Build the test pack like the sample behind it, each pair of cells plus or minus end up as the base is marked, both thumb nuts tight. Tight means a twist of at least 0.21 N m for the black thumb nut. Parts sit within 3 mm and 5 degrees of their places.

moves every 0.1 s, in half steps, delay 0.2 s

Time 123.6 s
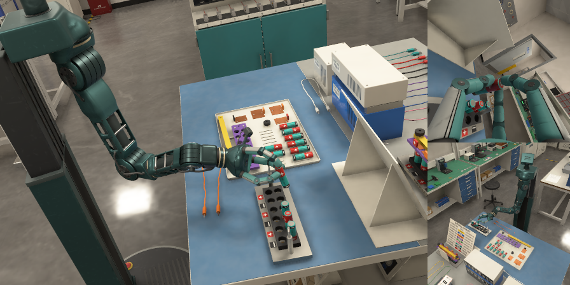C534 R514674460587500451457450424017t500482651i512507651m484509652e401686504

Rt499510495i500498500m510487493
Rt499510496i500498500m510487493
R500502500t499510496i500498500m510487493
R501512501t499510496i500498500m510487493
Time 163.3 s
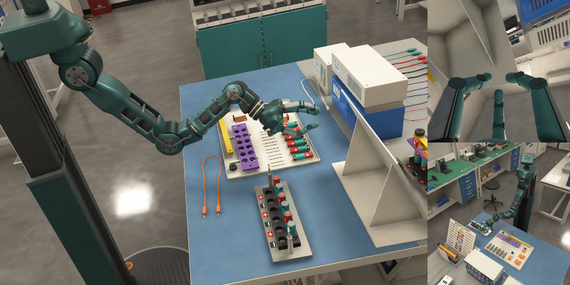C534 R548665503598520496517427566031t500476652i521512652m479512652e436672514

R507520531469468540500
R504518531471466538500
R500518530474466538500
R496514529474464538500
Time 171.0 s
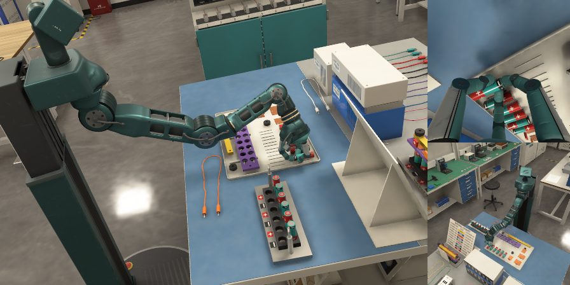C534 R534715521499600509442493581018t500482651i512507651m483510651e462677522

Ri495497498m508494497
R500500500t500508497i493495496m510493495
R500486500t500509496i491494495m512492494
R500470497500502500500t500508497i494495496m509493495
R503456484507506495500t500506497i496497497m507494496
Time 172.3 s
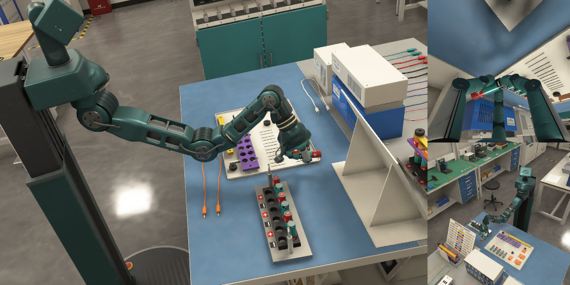C534 R536700501524591533464476590018t500482651i512507651m483510652e461679504

R483456417538536475500i494493496m511490494
R476456422538534475500i494493496m510490494
R471454425540534474500i494493496m510490494
R465452428541532475500i494493496m510490494
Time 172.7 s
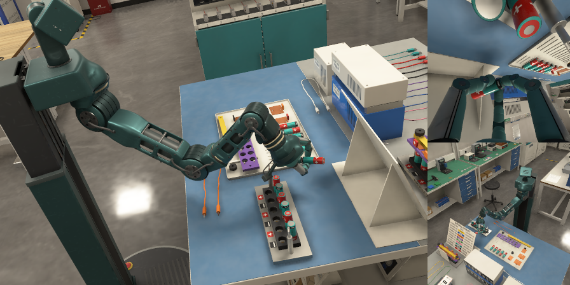C534 R534689482554570547484454587018t500482652i512507651m483510652e453685485

R463452431541532475500t500510495i494493496m510489494
R461454435543532477500i494493496m510489494
R459458438544530478500i495493497m510489494
R457460443546528479500i495493496m510489493
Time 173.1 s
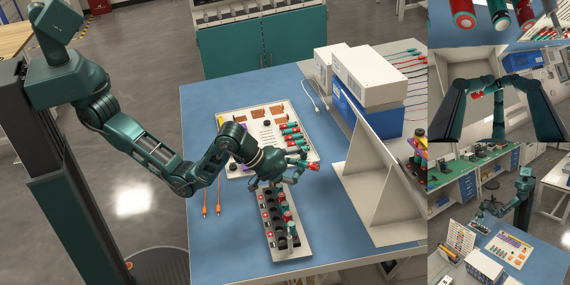C534 R528678467577543548493432573018t500483651i512507651m483510652e443691475

R456462447549528482500i495493496m510489493
R458466451550526483500i495493496m510489493
R458472454552524485500i495493497m510489494
R461478457553524486500i495493497m510489494
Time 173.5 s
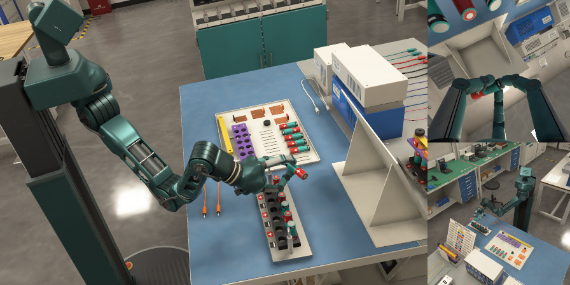C534 R519669455590516540495412547018t500483651i512507651m483510651e433695468

R464484459556522489500i495493497m510489494
R470492462556520491500i495493497m509489494
R474500463558520493500i496493497m509489494
R477510466558518496500i496493497m509489494
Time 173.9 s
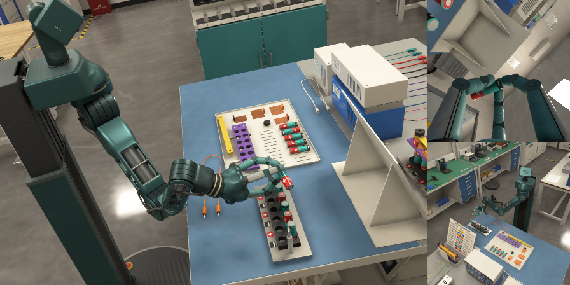C534 R512665446596496527492401515018t500483651i512507651m483510651e426699466

R481516467559516497500i496493497m509489494
R487524469559516500500i496493497m509489494
R493534472560514503500i496493497m509489494
R500546476560514505500i496493497m509489494
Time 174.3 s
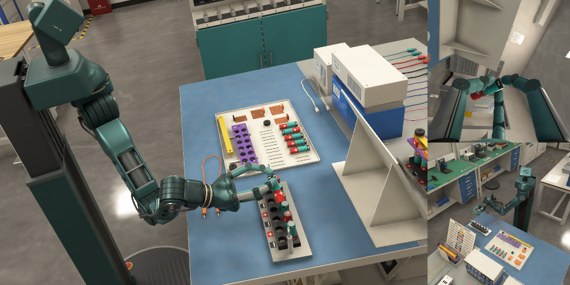C534 R507667437599485508488406470018t500483651i512507651m483510651e419703467

R505554480560512505500i496493497m509488494
R508564485557512508500i497493497m509488494
R509570490553510510500i497493497m509488494
R510568495543508509500t500511495i497493497m509488494
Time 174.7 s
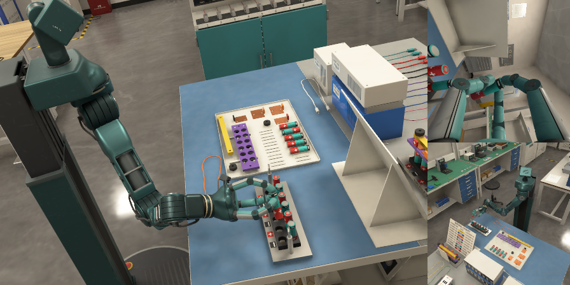C534 R507675433599488493486423437018t500483651i512507651m483510651e416706470

R508560500532506507500i497493497m509488494
R507548501520504505500t500510495i497493497m509488494
R504534501511502502500i497493497m509488494
R501518501i497493498m509488495
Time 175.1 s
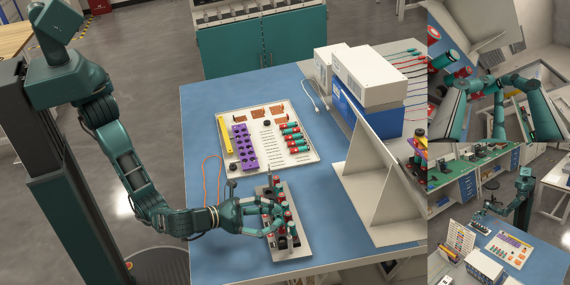C534 R509691431599499484486448416018t500483651i513507651m483510651e414709474

Ri498493498m508488494
R500500500t500511495i497493498m509488494
Ri497493498m509488494
Rt500510495i497493497m509488494
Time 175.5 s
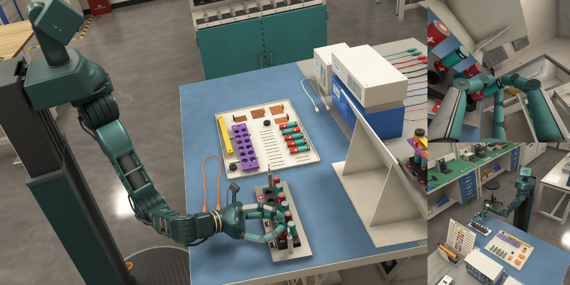C534 R510694431599500484486450414018t500483651i513507651m483510652e414710475

Ri497493497m509488494
Ri497493497m509488494
Ri498493497m509488494
Ri498493498m509488494
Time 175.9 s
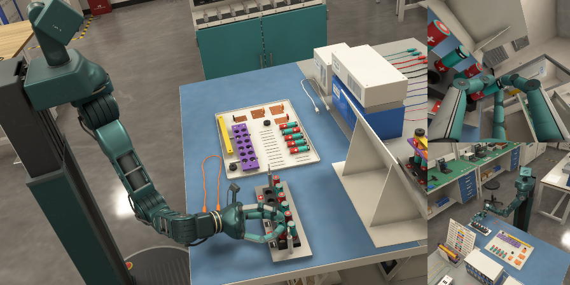C534 R510694431599500484486450414018t500483651i513507651m483510652e414710475

Ri498493498m509488494
Ri497493498m509488494
R497504500500502503500i497493497m509488494
R497508500499502504500i497493497m509488494
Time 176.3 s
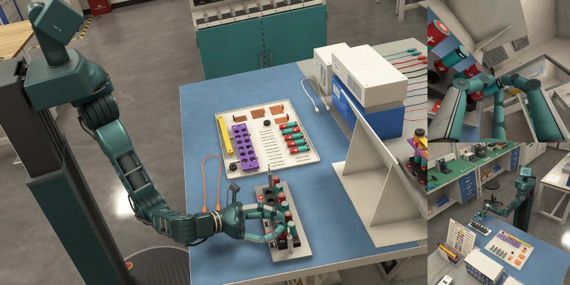C534 R510694431599500484486450414018t500483651i513507651m483510652e414710475

R497510500i497493497m509488494
R500512500i498493498m509488494
R500514500i498493498m509488494
R500512500i498493498m509488494
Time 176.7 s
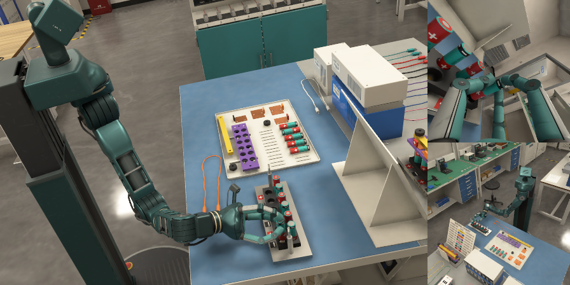C534 R509696431599501483486449415018t500483651i513507651m483510652e413710475

Ri497493497m509488494
Ri497493497m509488494
Ri497493497m509488494
Ri498493498m509488494
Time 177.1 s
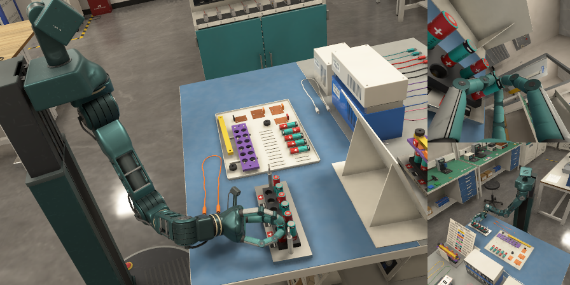C534 R509698431599501483486450415018t500483651i513507651m483510652e413711476

R500502500i498493498m509488494
R500506500i498493498m509488494
R500512500i497493497m509488494
R500512500i497493497m509488494
R500510500t500508496i498495498m507492496
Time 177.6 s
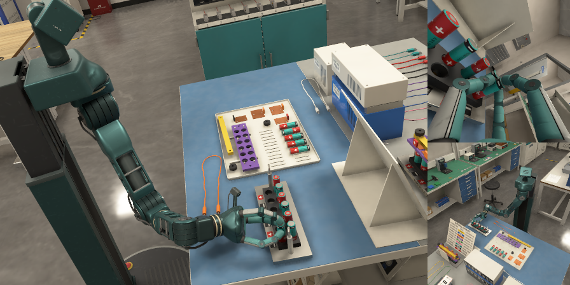C534 R509699431599501483486449415018t500483651i513507651m483510652e413711476

R499506501t500503499i499498500m502497499
Rt500499500i501500500m499500500
Rt500499500i501501500
Rt500498500i502501500m499501500
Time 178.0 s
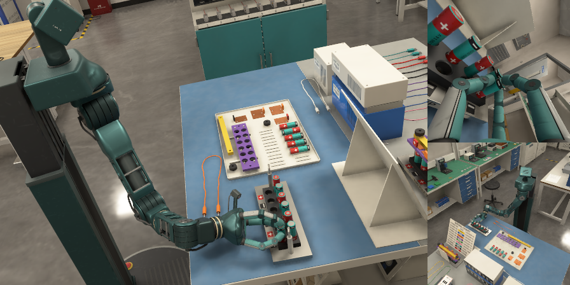C534 R509700431598501483486449415020t500482652i513508652m482510652e413711476

Rt500498500i502501500m498501500
Rt500498500i502501500m498501500
Ri502501500
R500500500t500498500i504502500
Ri504503500
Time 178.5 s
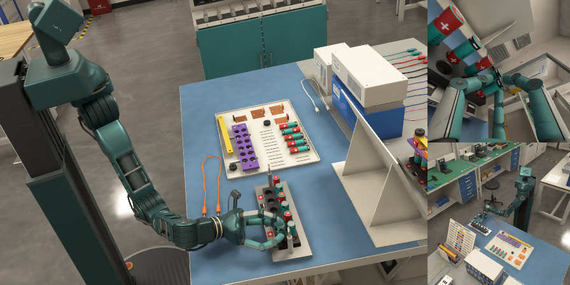C534 R509701431598501483486449415025t500479652i516509651m480512652e412711476

Rt500498501i504502501
hold
hold
R490490502
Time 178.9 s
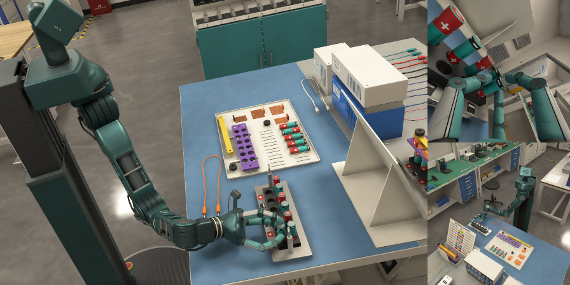C534 R509701431598501483486449415031t500477652i520511652m479512652e412711476

R479478502
R468462509497500500500
R467450513490496499500
R486446522472488499500
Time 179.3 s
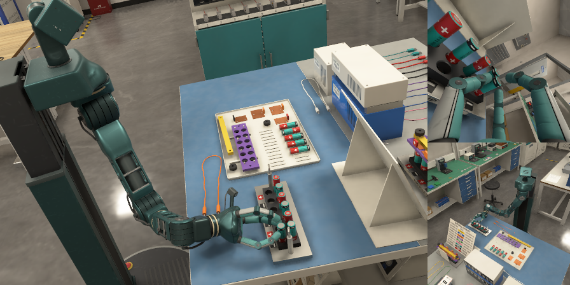C534 R505696432598501483486449415031t500476653i520512652m479512652e411712477

R511448529456480498500
R532452537446476497500
R539460538443474497500
R542464543442472499500
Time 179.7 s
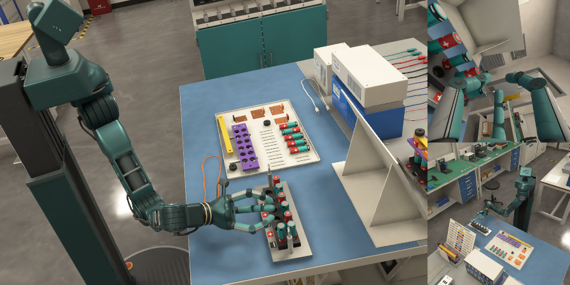C534 R505687437600497493493431428031t500476653i520512652m479512652e412710475

R540470545443472500500
R543476547445470499500
R545482549446470500500
R545486552446470500500
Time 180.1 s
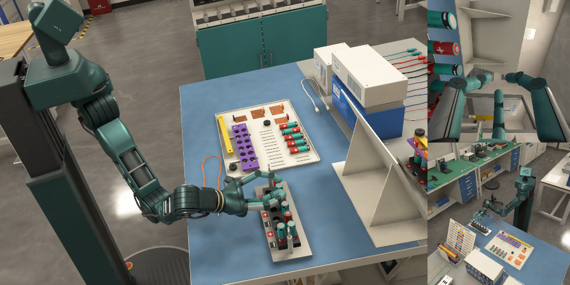C534 R513680446599497514503408462031t500476653i520512652m479512652e421705471

R544490556448468501500
R544494559449466503500
R543498560449466505500
R543504563449466505500
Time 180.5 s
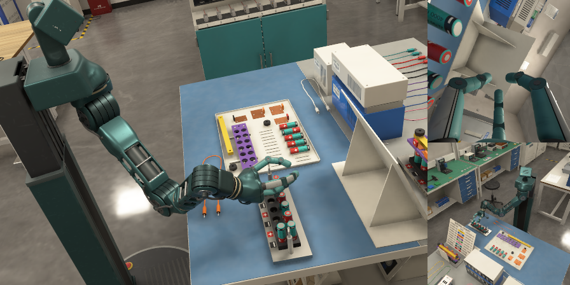C534 R524677460592509539508400506031t500476653i520512652m479512652e434697471

R540508566451466504500
R537512569451464507500
R535514569452464508500
R532518572454462509500
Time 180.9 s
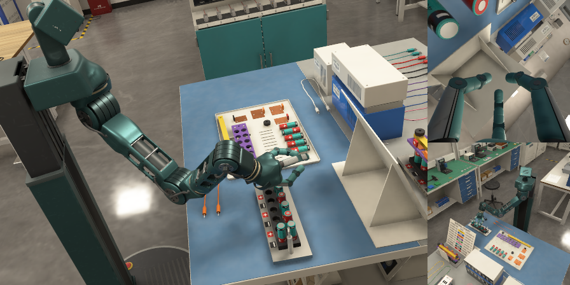C534 R532680474579530554505410542031t500476653i520512652m479512652e445690476

R528522574454462512500
R524524575454462512500
R521526575455462514500
R515530576455462514500
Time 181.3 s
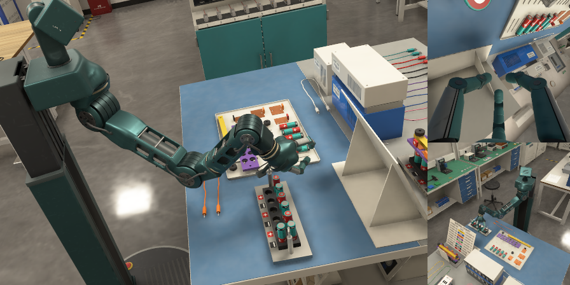C534 R537685489559554560495429570031t500476653i520512652m479512652e455682485

R511530577454460515500
R504532579456460516500
R500530578456460516500
R494532578456462516500
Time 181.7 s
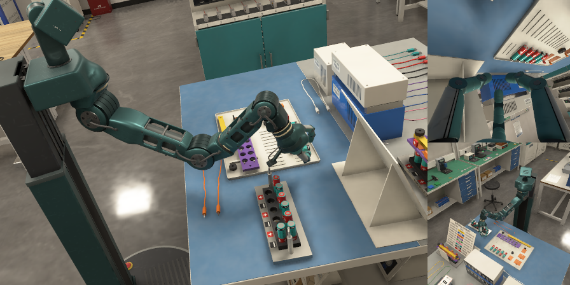C534 R539692505535578552478453585031t500476653i520512652m479512652e462676499

R490532577456460516500
R487532574457462518500
R485530567458464516500
R485530559465470512500
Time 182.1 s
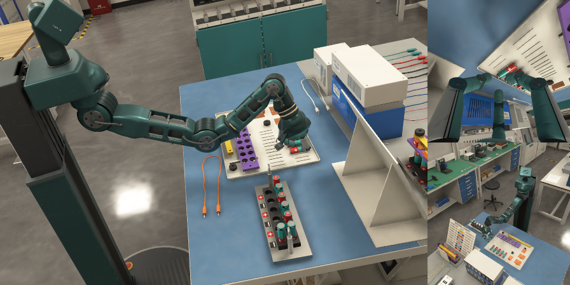C534 R536699520512594531457477587031t500476653i520512652m479512652e465673515

R485528546472476510500
R489526530481484507500
R494522519489490503500
R498514509
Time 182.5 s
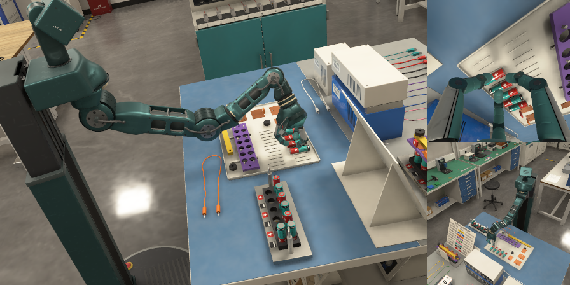C534 R533705530500599511443491582031t500476653i520512652m479512652e464672526

hold
hold
hold
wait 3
R500512500
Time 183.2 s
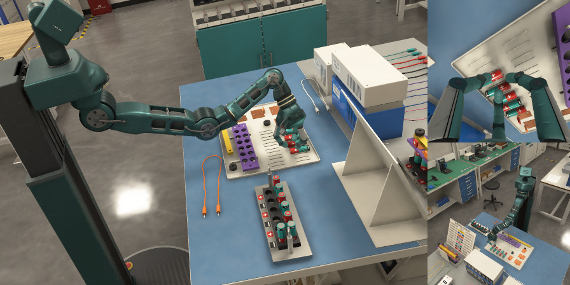C534 R533707531499600509442492581031t500476653i520512652m479512652e463673527

R500524500
R500530500
R500528500
R500526500
R500524500
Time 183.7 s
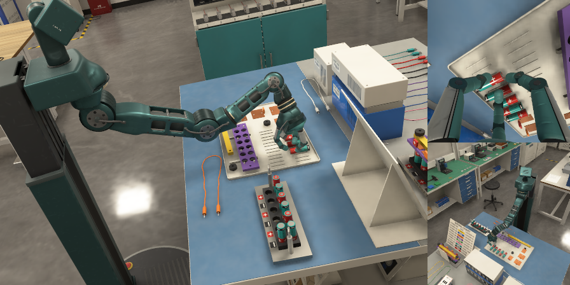C534 R533712531499600509442492581031t500476653i520512652m479512652e462675527

R500516500
hold
R499506501499500501500
Rt500502500i498499500m501499500
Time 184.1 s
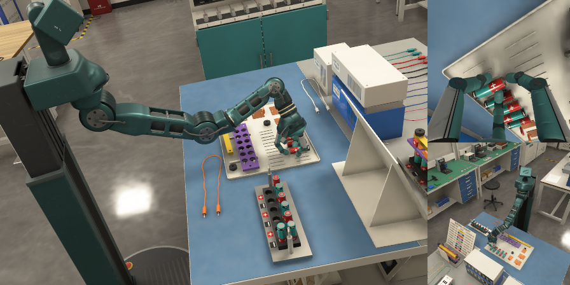C534 R533715531500600509442493581030t500477652i520512652m480512652e461676527

Rt500504500i496498500m503498500
Rt500504500
Rt500504500i496498500m503498500
Rt500504500i496498500m499501500
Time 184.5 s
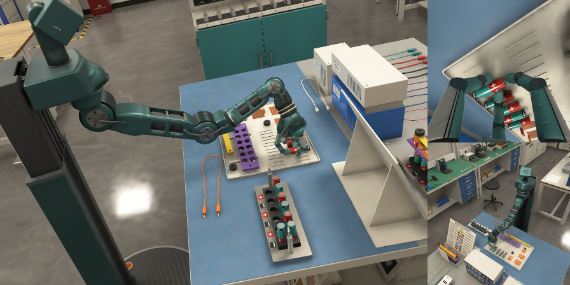C534 R533715531500600508442493581026t500480652i518510652m481511652e461676527

Rt500499500i498499500
Rt500503499i495497498m506497498
Rt500506497i490495495m512493495
Rt500510496i487493493m515491493
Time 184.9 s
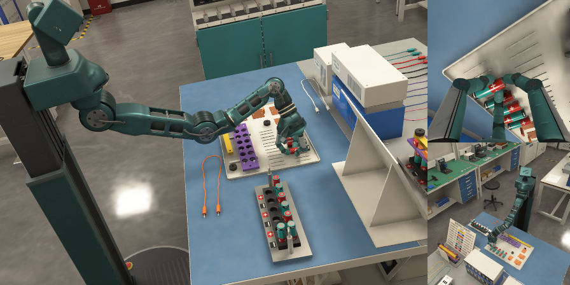C534 R533715531500600508442493581023t500482652i516509653m481511652e461676527

hold
hold
R500488500
R501472499m512492494
R506452487506504497500t500508496i492495495m510493495
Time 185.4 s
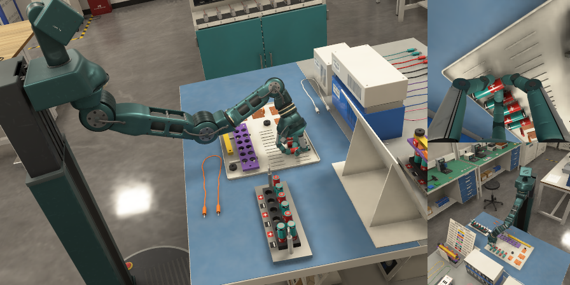C534 R533715531499600508442493581019t500482652i514508652m483510652e461676527

R508444470514510494500t500507497i498499499m508494496
R513442441525520487500i501501501m508494496
R516448420532528483500t500508497i500500501m510492495
R514456407537530480500t500509496i498499499m511491494
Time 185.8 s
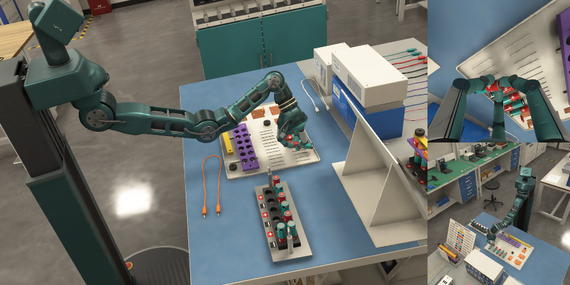C534 R535704525505598518447488584016t500482652i510506650m483510652e464674522

R509458406540532477500t500510495i496498498m512490493
R502458405538532475500m512490493
R494456408538532475500m512490493
R484456410540532474500i498499499m511489493
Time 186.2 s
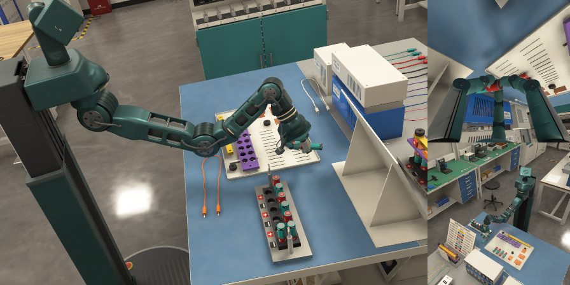C534 R538695506527588540464471589016t500483652i510506650m483510652e462677504

R476458413541532475500t499510495m511489493
R469458418541530475500t499510495m511489493
R464456424541530475500t499510495m511488493
R455460430543530477500t499510495m511488492
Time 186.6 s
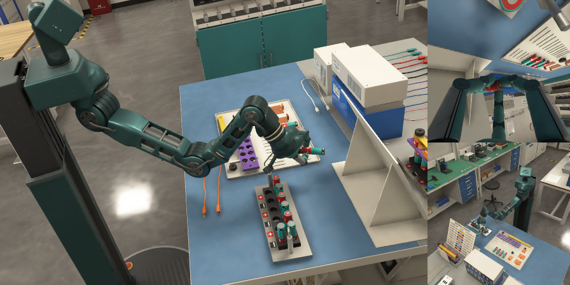C534 R534685488553566553477451584016t500483652i510506650m483510652e455684488

R452462437544530478500t499510495i499499499m511488492
R448464445546530479500t499510495i499499500m510488493
R445466453546530479500t499510495i500499500m510488493
R446470459547528481500t499510495m510488493
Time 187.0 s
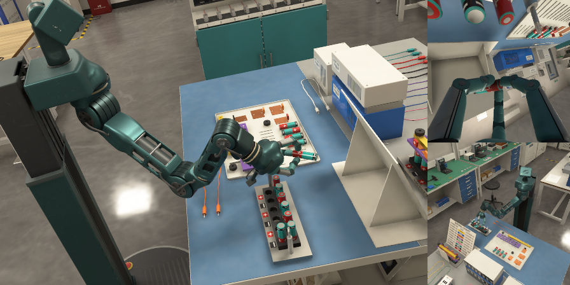C534 R525676475574538555485429569016t500483652i510506650m483510651e443692477

R449474464549528485500t499510495m510488493
R453478468550528486500t499510495m510488493
R456482474549526488500t499510495i501500500m510487493
R462486476550526489500t499510495m510487493
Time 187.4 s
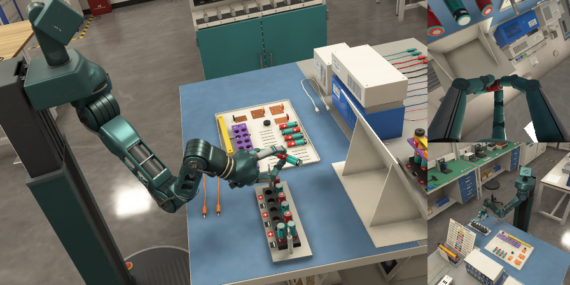C534 R514669466588510546488411544016t500483651i510506650m483510651e431700474

R466490478553526492500t499510495m510487493
R472496477553526492500t499510495i500499500m510487493
R476500476554524494500t499510495i500499500m510487493
R483504477554524494500t499510496i496498498m509488494
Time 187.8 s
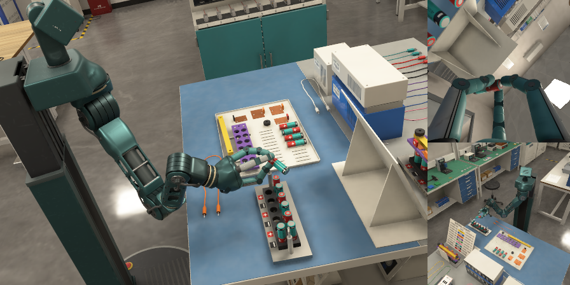C534 R507667461596490528487401511017t500483651i511506650m483510651e421707476

R487508475554524494500t499510496m509488494
R492516476554524497500t499510496m509488494
R496522475555526499500t499510495m510488493
R500528473555526499500t499510495m510488493
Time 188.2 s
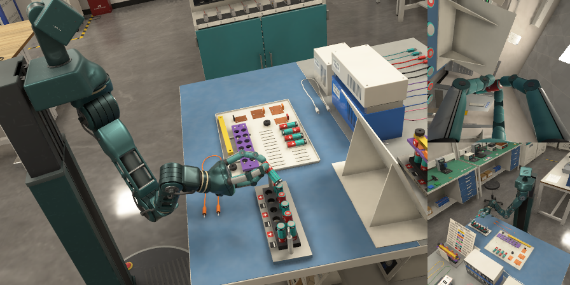C534 R504668455598481504483405475016t500482652i510506650m483510651e415712480

R503534473554526497500t499510495m510488493
R507542471554526500500t499510495m509488494
R510548471554526500500t499510495m509488494
R511554473551528500500t499510496m509488494
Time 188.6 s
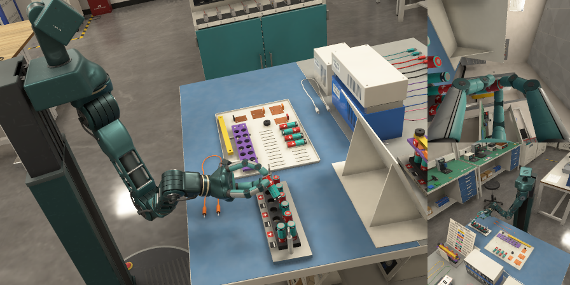C534 R505675448596484478474422444016t500483651i510506650m483510651e411715486

R513560477545528501500t499510496m509488494
R513558480537524501500t499510495m509488494
R512552484528518501500t499510495m510488494
R508542488518512500500t499510495m509488494
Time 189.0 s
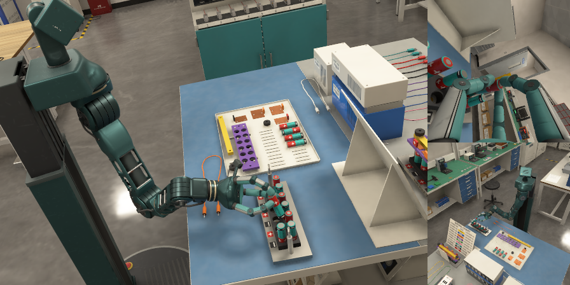C534 R507686443591494458463441428016t500482652i510506650m483510651e409717490

R504532496510508501500t499510495m509488494
R501516499t499510495m509488494
Rt499511495m509488494
Rt499511495m509488494
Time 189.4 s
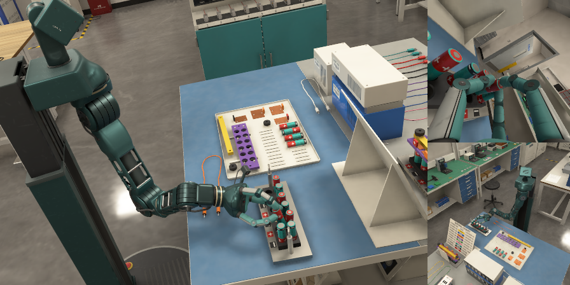C534 R508694441587500450457450425016t500483652i510506650m483510651e407718494

Rt499510495i497498498m509488494
R501500501t499510495m509488494
Rt499511495m509488494
Rt499511495i498498499m509488494
R500500500t499511495i498498499m509488494
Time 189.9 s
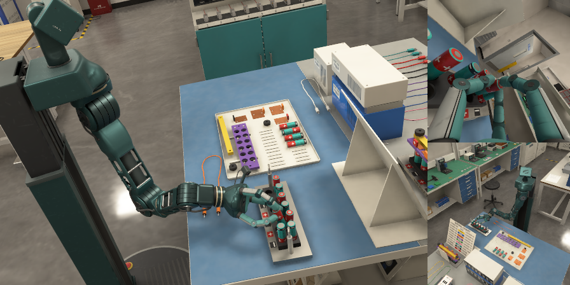C534 R509694441587500450457450425016t500483652i510506649m483510651e408718493

Rt499511495i498498499m509488494
Rt499510495i498498498m509488494
R501500501501500501500t499510495i498498498m509488494
R503498500509500511500t499511495i498498499m509488494
R503494500517500520500t499511495i498498499m509488494
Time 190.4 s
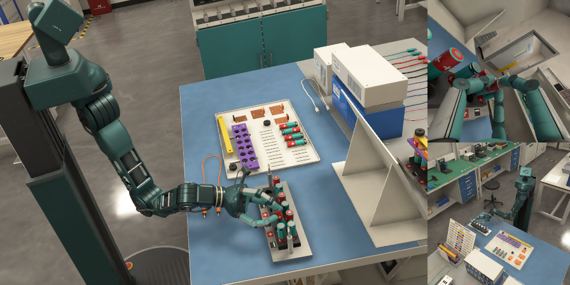C534 R508694441587500450457450425016t500483652i510506649m483510651e408718493

R501492499521500527500t499511495i498498499m509488494
R501494499520500529500t499510495i498498499m509488494
R501498499511500518500t499510495i498498499m510488494
R500502500505500507500t499510495i498498499m510488494
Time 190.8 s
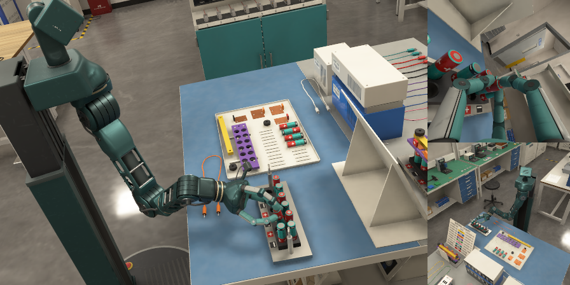C534 R509694441585519451465453419016t500483652i510506649m483510651e415715487

R500506500t499510495i498498499m510488494
R500508500t499511495i498498499m510487493
R500510500t499511495i498498499m510487493
R500510500t499510495i498498499m510488493
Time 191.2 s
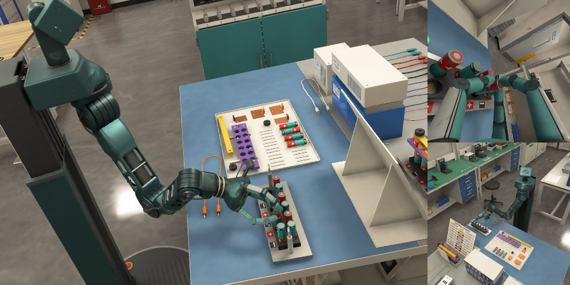C534 R509695440584526452467454418016t500483651i510505649m483510652e416714487

R500510500t499510495i498498498m509488494
Rt499510495i498498498m509488494
Rt499510495i498497498m509488494
Rt499510495i498497499m509488494
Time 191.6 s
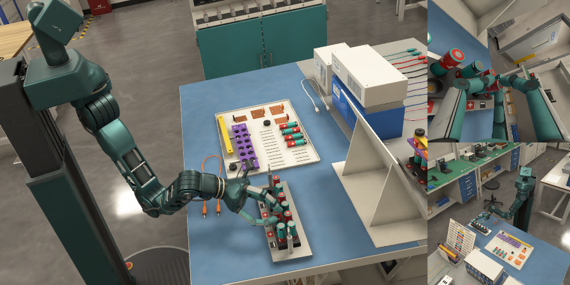C534 R509696441584525452467454418016t500483651i510506649m483510651e415714487

Rt499509495i498497499m509488494
R501500499t499509495i498497499m509488494
R501490499t499510496i498497499m509488494
R503484500t499510496i498498499m509488494
